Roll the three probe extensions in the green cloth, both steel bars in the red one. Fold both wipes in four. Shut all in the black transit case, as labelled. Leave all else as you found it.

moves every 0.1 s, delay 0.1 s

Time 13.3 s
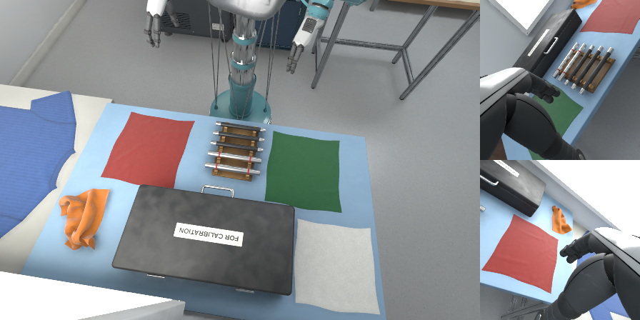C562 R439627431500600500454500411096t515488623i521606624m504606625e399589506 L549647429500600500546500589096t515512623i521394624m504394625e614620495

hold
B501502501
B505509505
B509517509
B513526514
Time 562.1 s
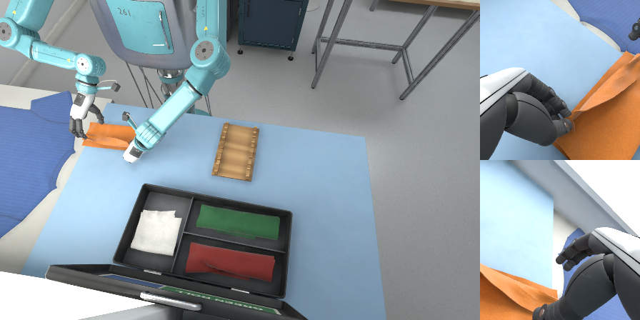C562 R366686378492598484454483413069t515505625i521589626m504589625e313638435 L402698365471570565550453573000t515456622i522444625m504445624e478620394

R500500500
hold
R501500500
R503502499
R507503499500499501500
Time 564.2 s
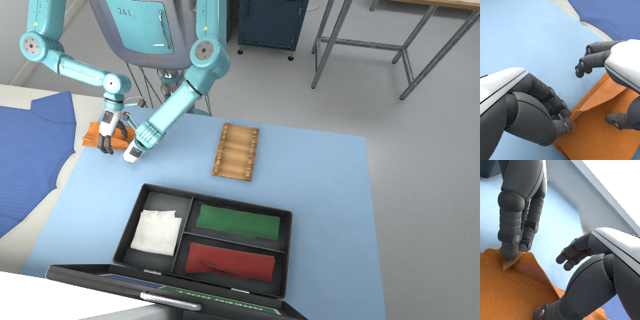C562 R385699369493598484462483409070t515504625i521589626m504589625e331644429 L402698365471570565550454573000t515456622i522444625m504445624e478620394

R495500492
R495500491
R495500490
R495500490
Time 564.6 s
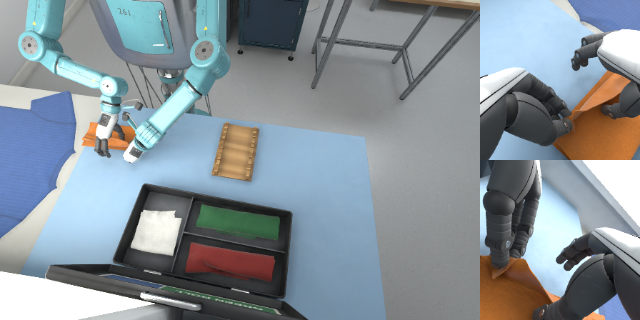C562 R383699365493598484461483409070t515504625i521589626m504589625e331643428 L402698365471570565550454573000t515456622i522444625m504445624e478620394

R494500491
R493500492
R493500492500501499500
R492500492500502499500e497496497
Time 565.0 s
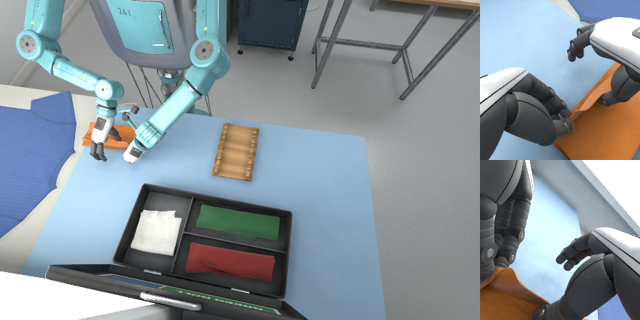C562 R380699362493599484461483410070t515504625i521589626m504589625e330642428 L402698365471570565550454573000t515456622i522444625m504445624e478620394

R491500494501503500500e497496497
R490500495501503500500e498497499
R490501495501504500500e498498500 L500500500
R490501496501504499500
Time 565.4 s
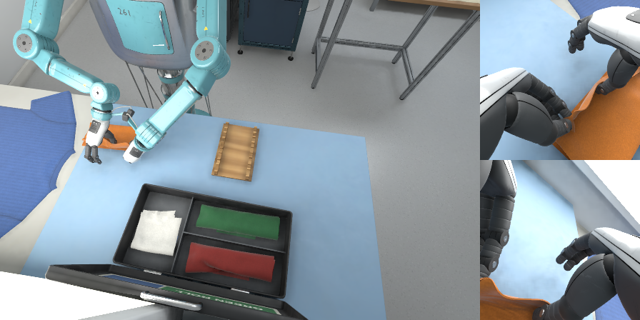C562 R376699359493599486457484411070t515504625i521589626m504589625e329641427 L402697365471570565550454573000t515456622i522444625m504445624e478620394

R490501496501504499500
R490500496501503500500
R490501497501503500500
R489501498500504500500
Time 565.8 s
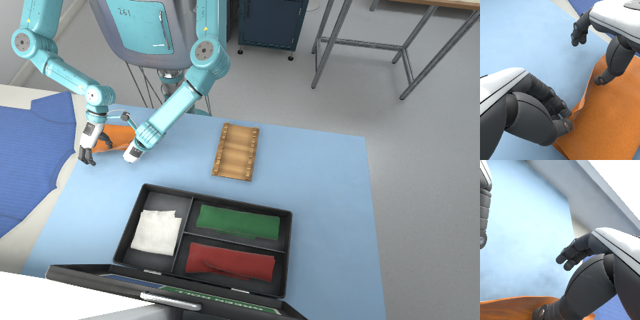C562 R371699358493599488452486413070t515504625i521589626m504589625e328640427 L402698365471570565550454573000t515456622i522444625m504445624e478620394

R489501499500503499500
R489500499501503499500
R489500500501503500500
R489500500501503500500
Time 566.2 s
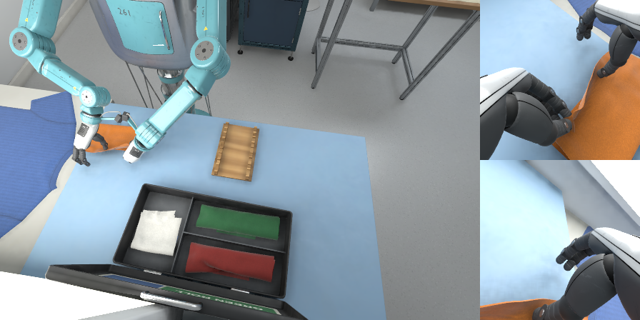C562 R367700357493599489448487416070t515504625i521589626m504589625e326640428 L402698365471570565550454573000t515456622i522444625m504445624e478620394

R490501500
R489501501501502500500
R489501501501503500500
R489500501501503499500
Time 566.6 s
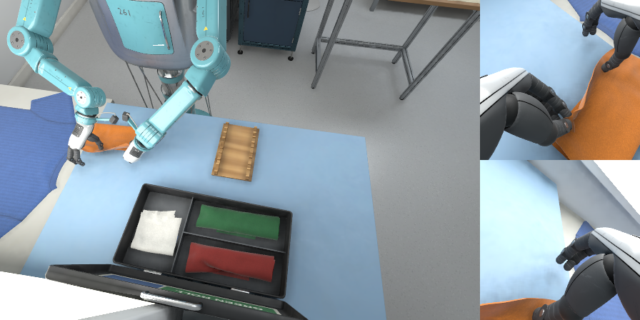C562 R362700358493599490445488418070t515504625i521589626m504589625e324640429 L402698365471570565550454573000t515456622i522444625m504445624e478620394

R490500501501503499500
R492500500
R494500500500501500500
R496500500500501500500e497497499
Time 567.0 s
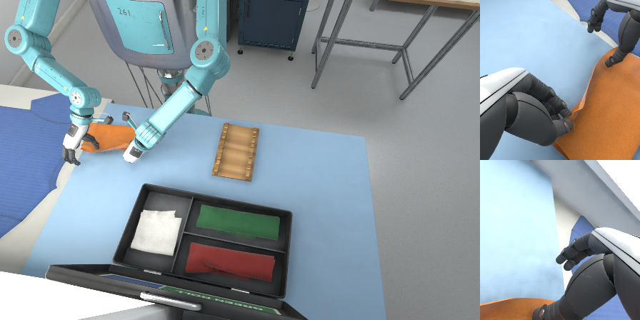C562 R358700358494599491442489419070t515504625i521589626m504589625e322640430 L402698365471570565550454573000t515456622i522444625m504445624e478620394

R498500500
hold
hold
L502498501
L503496502t501493497i499508497m500502499
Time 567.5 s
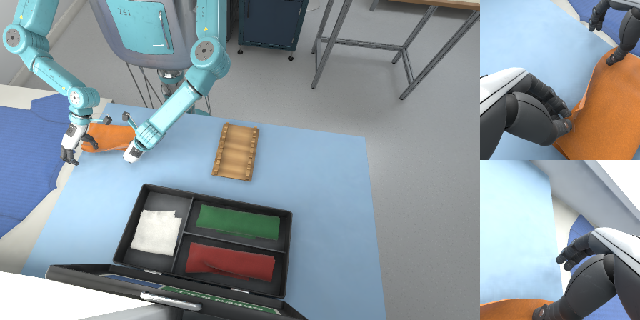C562 R358700358494599491442489419070t515504625i521589626m504589625e321639430 L402698365471570565550453573000t515456622i522444625m504445624e478620394

L504496503t500506501i499498499m500494500
L504496503t500509502i500497500m500495501
L504494500t500516503i500490501m500490502
L503491497t500509502i500495501m500496501
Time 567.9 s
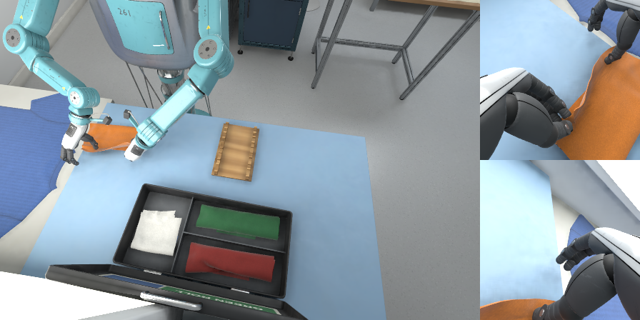C562 R358700358494599491442489419070t515504625i521589626m504589625e321639430 L404696366471570565550454573007t515462623i521441625m504440625e481618393

L505486494t500509500i500492500m500493500
L507483493499499499500t500502500i500499500m500499500
L508486495496497497500t500506500i500494500m500494500
L507490497493495495500t500503500i500498500m500498500e509474496
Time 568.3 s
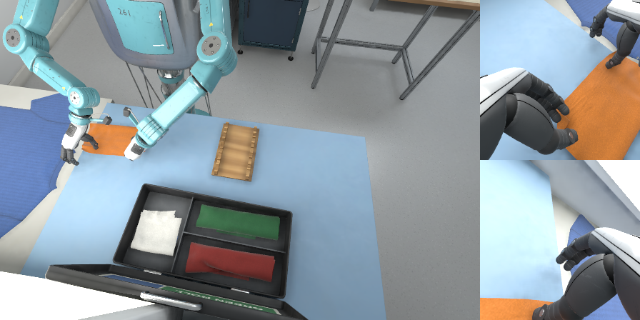C562 R358700358494599491442489419070t515504625i521589626m504589625e321639430 L406690364471572563549454574023t515472624i521434625m504434625e485613392

L506492499490494494500t500507500i500493500m500493500e505467495
L505493500488493493500t500502500i500498500m500498500e501464496
L505495501488493493500t500506500i500494500m500494500e496465497
L505495502489493493500t500502500i500498500m500498500e493470498
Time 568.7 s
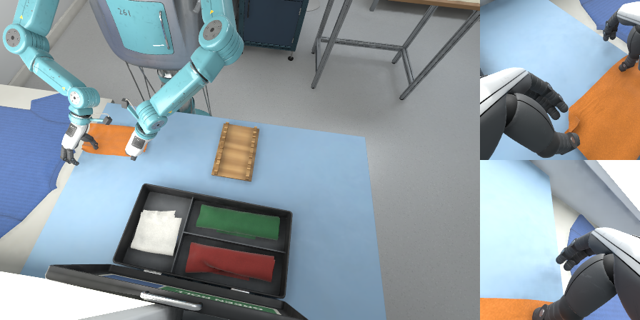C562 R358700358494599491442489419070t515504625i521589626m504589625e321639430 L409687363473583549537463585034t515477624i521429625m504429625e485598391

L506495502489493493500t500507500i500493500m500493500e493476499
L506495501488493493500t500502500i500498500m500498500e498487500
L506495501488492493500t501507500i500494500m500494500e505497501
L505494500488492493500t501502500i500499500m500499500e508506501
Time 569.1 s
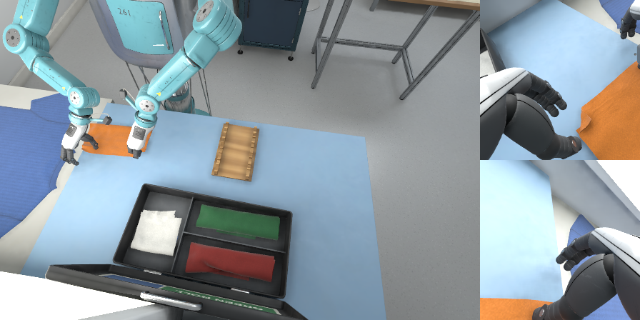C562 R358700358494599491442489419070t515504625i521589626m504589625e321639430 L412685363478592531525475593044t515482624i521423625m504423626e485592391

L505495500488493493500t500507500i500494500m500494500e503507500
L506495500488493493500t500502500i500498500m500498500e500502500
L505495500488493493500t500506500i500494500m500494500e494500499
L505495501488492493500t500502500i500498500m500498500
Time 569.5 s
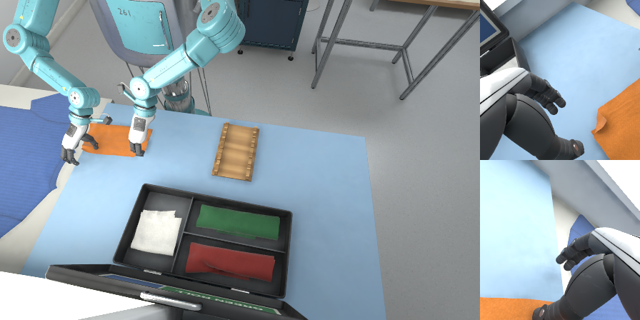C562 R358700358494599491442489419070t515504625i521589626m504589625e321639430 L415683362485598512513490599054t515488624i521419625m504418626e485593391

L506496501488492493500t500505500i500495500m501495500e493507499
L505496501488493493500t500502500i500498500m501498500e494511499
L505497501489494494500t500505500i500496500m500496500
L504497501491495495500t500502500i500498500m500498500
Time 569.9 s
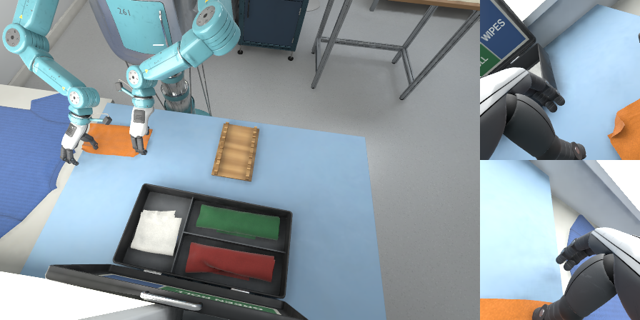C562 R358700358494599491442489419070t515504625i521589626m504589625e321639430 L417681362494600493502507600063t515492624i521414625m504414626e482597390

L503497500493496496500t500503500i500497500m500497500
L502499500495497497500
L501500500497498498500
hold
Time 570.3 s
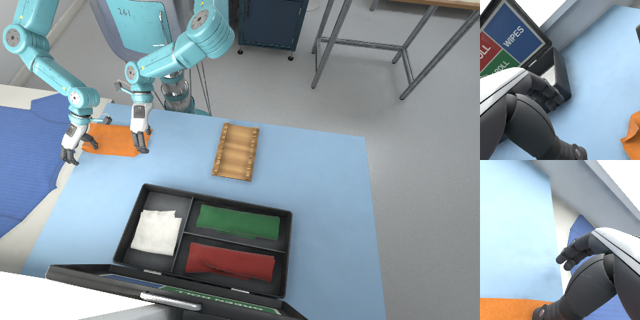C562 R358700358494599491442489419070t515504625i521589626m504589625e321639430 L419680362500599483497517598069t515495624i521411625m504411626e479597390

hold
hold
R499497501499498500500
R497492503498494501500
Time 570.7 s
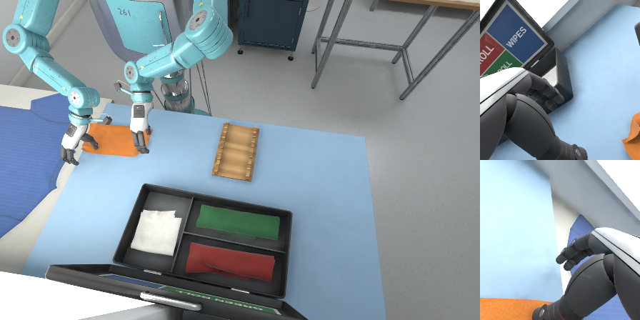C562 R358700358494599491442489419070t515504625i521589626m504589625e321639430 L419680362501598482496518598069t515495624i521411625m504411626e479597390

R495487504498490502500
R495484506497488502500
R493484508496485502500
R492487509495482501500
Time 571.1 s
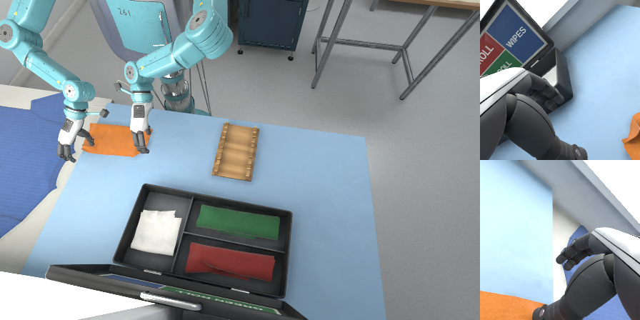C562 R356694360493599486455484412070t515504625i521589626m504589625e312636434 L419680362501598482496518598069t515495624i521411625m504411626e479597390

R492491509495482500500t500504500i500498500m500498500
R493494509496482500500t500501500i500499500m500499500e474486518
R493495508496481500500t500503500i500498500m500498500
R493496507495481500500t500499500i500501500m501500500
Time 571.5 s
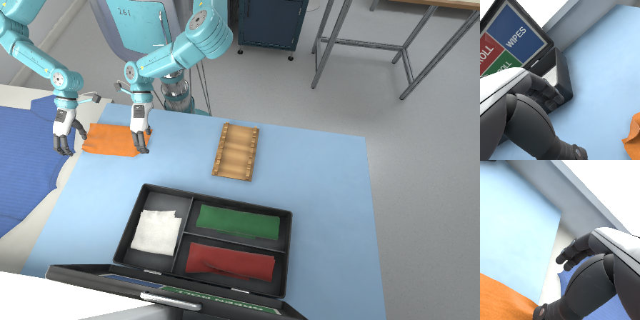C562 R353690364497597478481478404067t515506625i521588626m504588625e301630442 L419680362501598482496518598069t515495624i521411625m504411626e479597390

R492497509496482499500i500499500 L498501501
R492497509496482499500t500499500i500501500m500499500 L496502501
R492497509495482499500i500499500 L493504501
R493498509495481500500t500501500 L490505501500499500500
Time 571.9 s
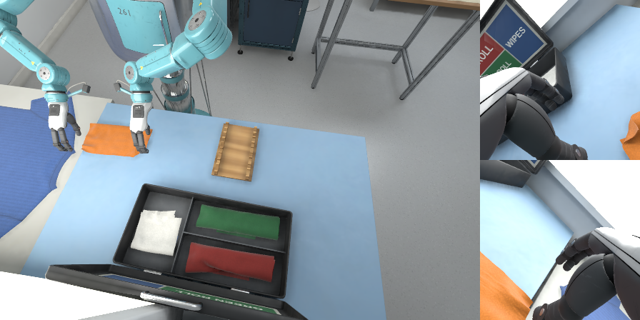C562 R350689367504596471507471405067t515506625i521588626m504587625e293625451 L418681362501598482496518598069t515495624i521411625m504411626e477598390

R494498509496481500500t500503500i500498500m500499500 L488505501e491511500
R494498508496482499500t500501500 L487506501e493517501
R495499509496482499500t500502500i500498500m500498500 L486507501500499500500e494521502
R495500509496481499500t500506500i500496500m500497500 L486507501e493521503
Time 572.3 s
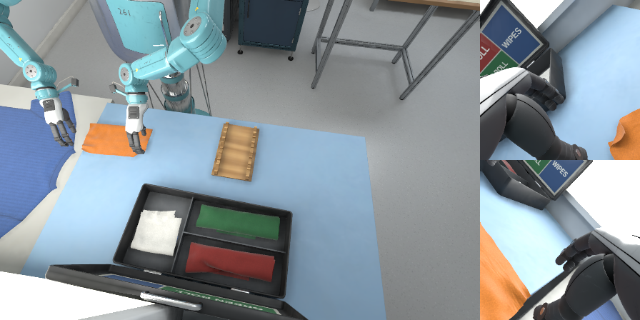C562 R348688371513594467533465412064t515507625i521586626m504586625e288621457 L412684362501598483495517598069t515495624i521411625m504411626e473605390

R496501508496481498500t500500499i500500499m500500499 L486507502e490517503
R496502507497482496500t500499500i500501500m500501500 L486507502500499500500e487510502
R498502507497482496500 L486507501
R498503507498481496500 L486507501
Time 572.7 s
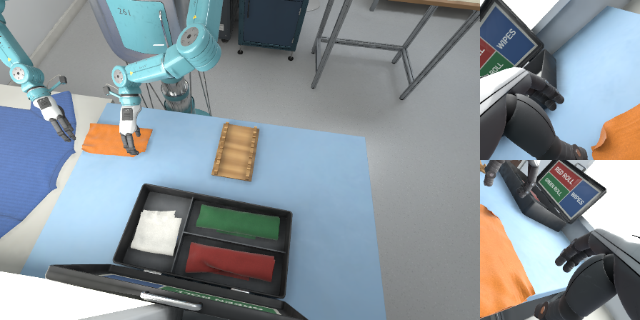C562 R346688374525591468554459426062t515509624i521586625m504586625e287618459 L406687363501599483494517598069t515495624i521411625m504411626e468610391

R499503507498481496500m500499500 L487508501500499500500
R499503507497481496500m500499500 L488510501
R500504508497481496500t500505500i500497500m500498500 L491511500500498500500
R500504507498482496500t500501500i500499500m500499500 L493513499500498500500
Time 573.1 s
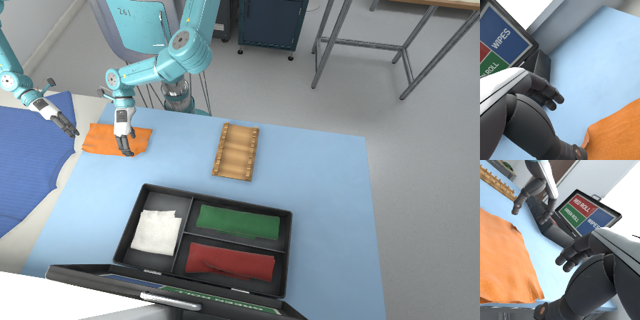C562 R346689378539588473570453446062t515508625i521586626m504585625e288619455 L401690364502599483493517598069t515495624i521411625m504411626e463614393

R501504507498482496500t500503500i500498500m500498500 L494514498499497500500
R500504507497482496500t500499500i500501500m500500499 L494514498
R500504506498483497500i500501500m500501500 L496513497500498500500
R501503505498485498500m500501500 L500511497
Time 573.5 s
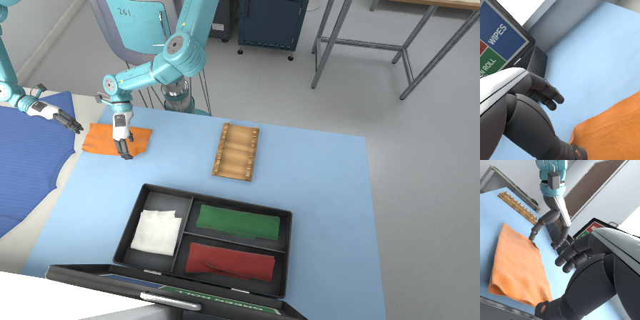C562 R347691381550585481578447468059t515510625i521584626m504584625e292622449 L398696363503598483489518598069t515495624i521411625m504411626e459619395

R501502504499489498500 L502508496e503509503
R500502503499493498500 L502505497e505509502
R500502502500496499500i500499500 L502503497
L502501497
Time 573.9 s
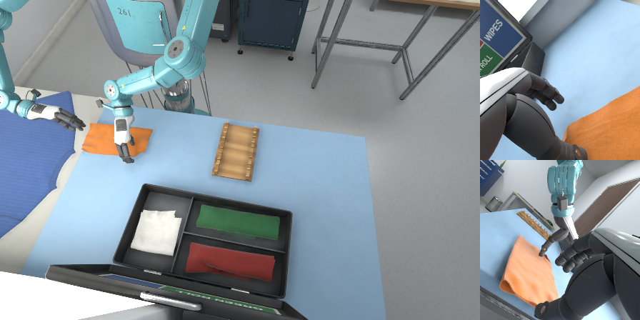C562 R347692383555583487581444481060t515510625i521585626m504585625e295624446 L399699361503599483488517598069t515495624i521411625m504411626e460622396

L504500495
L506499494
L506499492
L506500491
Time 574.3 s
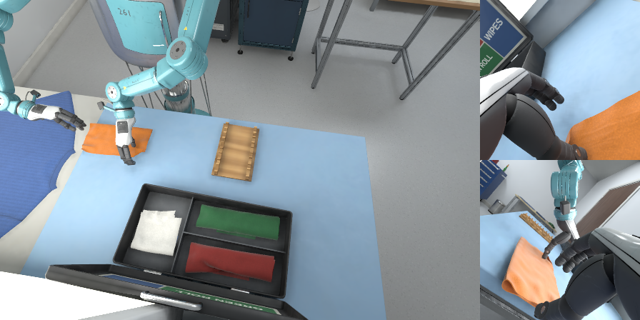C562 R347692383555583488581444481060t515510625i521584626m504585625e295624446 L401699359503598483488517598069t515495624i521411625m504411626e461622396

L507500490
L508500490
L507500491
L507500491
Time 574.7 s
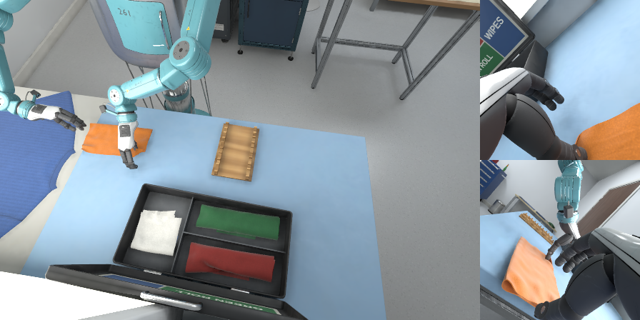C562 R347692383555583488581444481060t515510625i521584626m504585625e295624446 L404699355503598483488517598069t515495624i521411625m504411626e464621395

L507500491
L507500491
L507500491
L507500491
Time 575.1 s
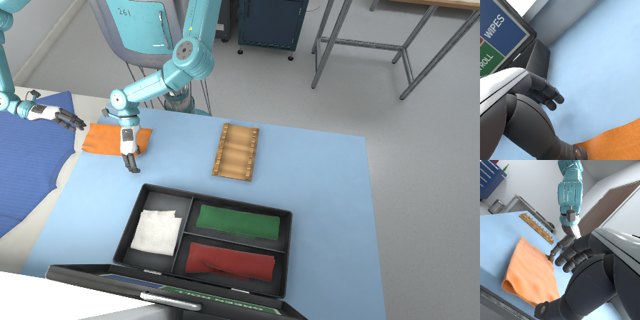C562 R347692383555583488581444481060t515510625i521584626m504585625e295624446 L407699351503598483488517598069t515495624i521411625m504411626e466621394

L506500491
L506500492
L504500495
L502500497
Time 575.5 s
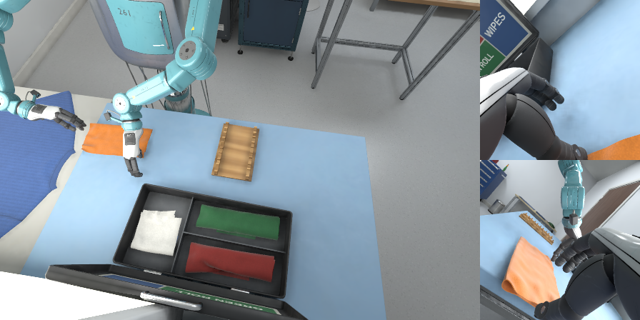C562 R347692383555583488581444481060t515510625i521584626m504585625e295624446 L409699348503598483488517598069t515495624i521411625m504411626e468621394

L501500498
hold
hold
hold
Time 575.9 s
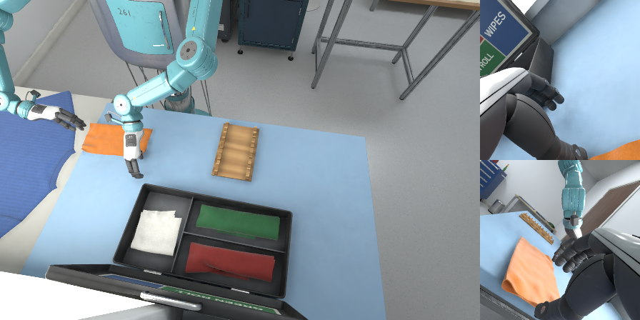C562 R347692383555583488581444481060t515510625i521584626m504585625e295624446 L410699347503598483488517598069t515495624i521411625m504411626e468621394

hold
L499497502e500495499
L496493503501502501500e500492498
L491490506501503501500
L488490509502503500500
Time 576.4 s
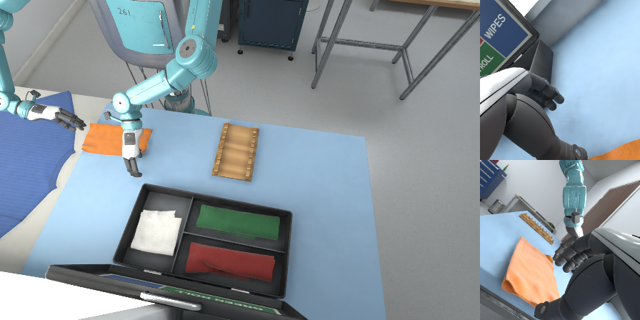C562 R347692383555583488581444481060t515510625i521584626m504585625e295624446 L408697348501599484490516598069t515495624i521411625m504411626e468618394

L483494512502503500500
L479497515502503500500
L477499516502503500500
L478499516502503500500
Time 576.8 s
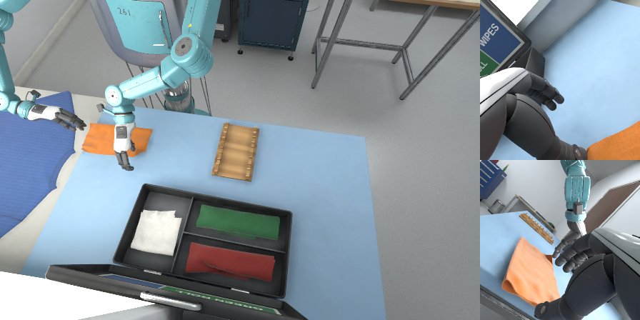C562 R347692383555583488581444481060t515510625i521584626m504585625e295624446 L399695354501599486495514599069t515495624i521411625m504411626e463618394

L478500516501503500500e483500503
L478500516501503500500e482500503
L478500516502502500500
L479502515502502500500
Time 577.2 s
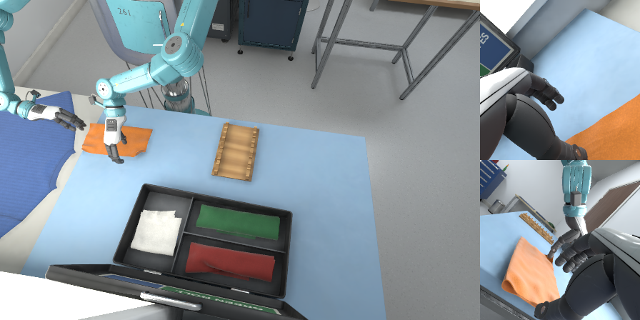C562 R347692383555583488581444481060t515510625i521584626m504585625e295624446 L390695362500599489499511599069t515495624i521411625m504411626e456619396

L482507513502503500500e490515508
L486511511502503500500e495522510
L491510508501503500500e498517508
L494508506e498511506
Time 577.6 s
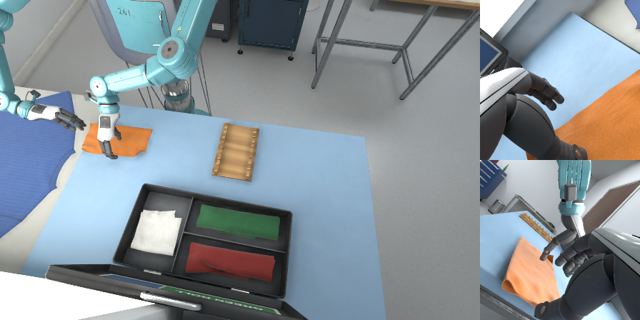C562 R347692383555583488581444481060t515510625i521584626m504585625e295624446 L384699366500600491503509600069t515495624i521411625m504411626e453626399

L497506503e500509504
R500500500 L500504501e502508503
L501503500e503507503
L500502499e502506503
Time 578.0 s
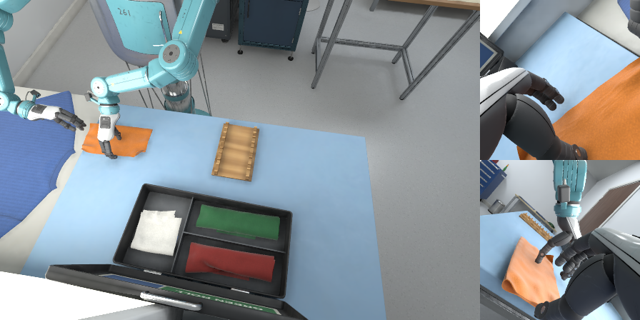C562 R347692383555583488581444481060t515510625i521584626m504585625e295624446 L383700367500600491503509600069t515495624i521411625m504411626e453629401

L499501500e501506503
L498501500e500506504
L497500500e499506504
L496500501e499506504
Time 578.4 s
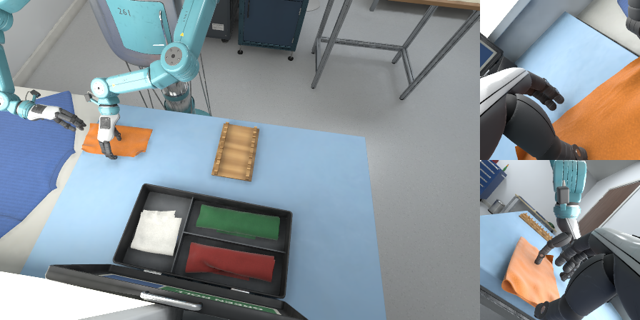C562 R347692383555583488581444481060t515510625i521584626m504585625e295624446 L382701367500600491503509600069t515495624i521411625m504411626e453632402

L497500501e499506503
L497500501e499505503
Le500503502
hold
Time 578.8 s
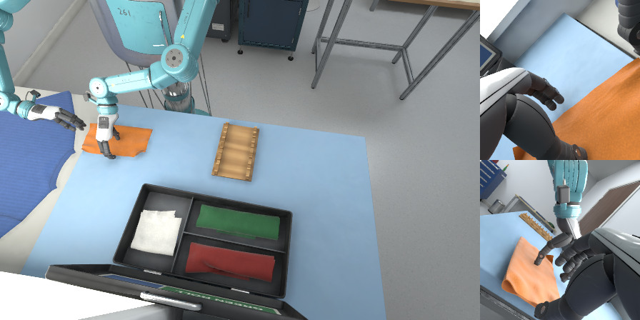C562 R347692383555583488581444481060t515510625i521584626m504585625e295624446 L381701368500600491503509600069t515495624i521411625m504411626e452634404

hold
hold
L500501499e501505503
L500502499e502508505
L500502500e501507505
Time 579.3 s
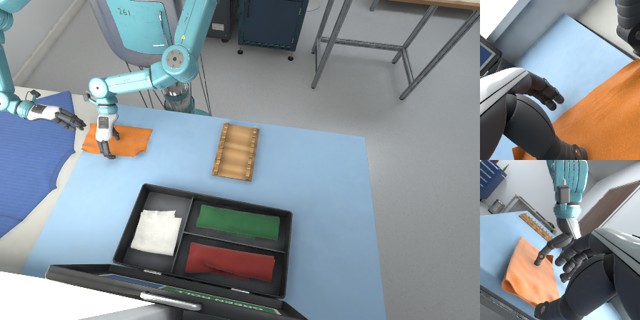C562 R347692383555583488581444481060t515510625i521584626m504585625e295624446 L381701367500600491503509600069t515495624i521411625m504411626e453636405

L499501501e500505504
L498501501t500501500e499506504
L497501501e499506504
L497501500e498505504
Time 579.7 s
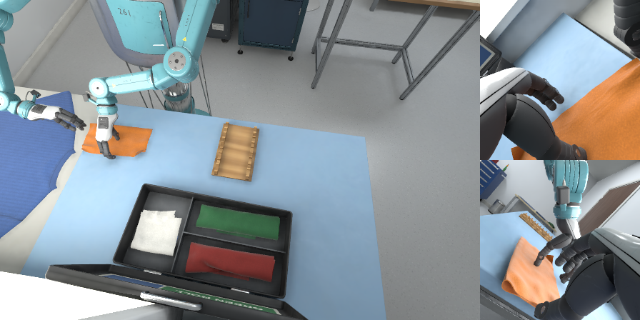C562 R347692383555583488581444481060t515510625i521584626m504585625e295624446 L381701368500600491503509600070t514495624i521411625m504411626e452638406

L497501500t501501500e497503504
L497501501
L497501501
Lt502500500
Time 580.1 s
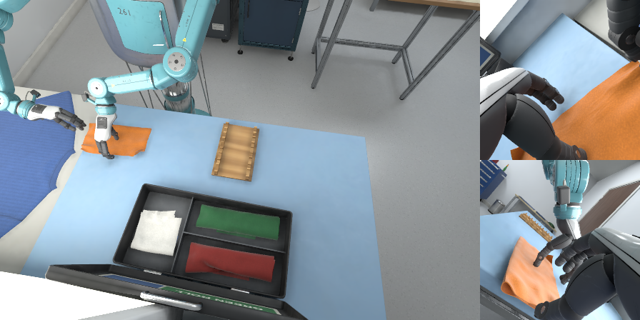C562 R347692383555583488581444481060t515510625i521584626m504585625e295624446 L380701368500600491503509600070t514496624i521411625m504411626e451639407

hold
hold
L501498500
L502495499499500500500t502500500
L504492497498500500500
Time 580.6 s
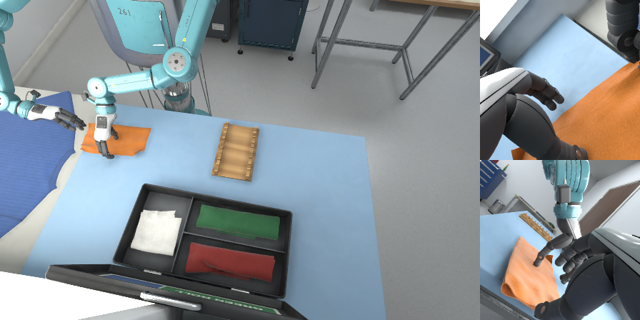C562 R347692383555583488581444481060t515510625i521584626m504585625e295624446 L380700368500600491503509600070t516496624i521411625m504411626e452638407

L507491496498499500500t499500500
L513495495498498500500
L516499494499497500500
L517501493499497500500
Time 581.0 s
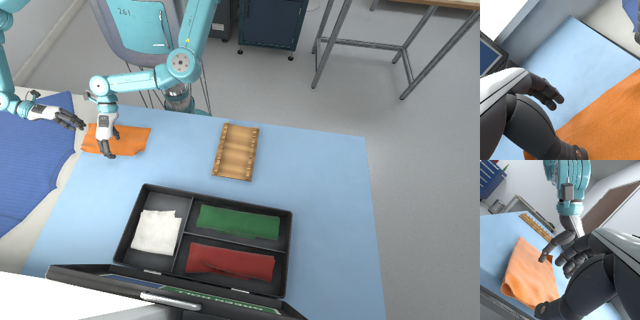C562 R347692383555583488581444481060t515510625i521584626m504585625e295624446 L385698365500599488501512599070t515496624i521411625m504411626e456638405

L517501493499497500500
L517501493499497500500
L517501493499497500500
L517501493499497500500e513498496
